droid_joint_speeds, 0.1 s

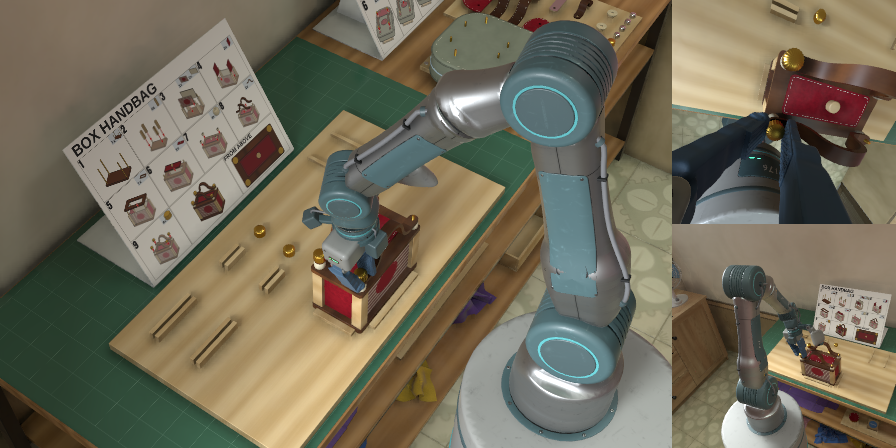R joints -19 9 135 -19 39 -155, 375 66 170, 4 -20 -98, 14 -97 20, 20. Torso joints 176. Camera -260 774 1404, 45 -46 -76, -71 -70 0

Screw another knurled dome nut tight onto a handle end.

[-0.03, 0.05, 0.02, -0.02, -0.05, 0.06, 1.00, 0.000]
